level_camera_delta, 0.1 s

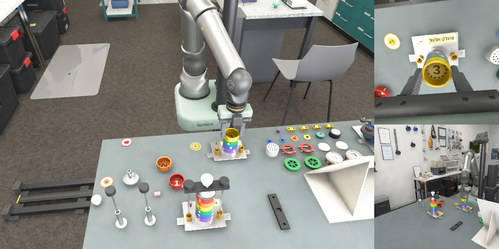R 161 676 708, 0 100 -1, 100 0 10, 55. Camera 789, 0 66 75, 100 0 0

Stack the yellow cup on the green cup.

R500500500500500500513
